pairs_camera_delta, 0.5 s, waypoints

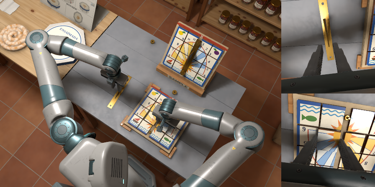R 120 162 1394, 0 38 92, -83 -52 21, 57. L -127 -32 1422, -1 38 93, 87 46 -18, 28. Base. Camera 1407, 1 -38 -93

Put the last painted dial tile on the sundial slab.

R: position x=-2 y=+3 z=+12 rotation rx=-1.1 ry=+1.8 rz=-0.8 grip=-10 | L: position x=+0 y=+28 z=+72 rotation rx=-0.1 ry=+0.2 rz=+0.3 | base forward=+0 left=+0 turn_left=+0.0
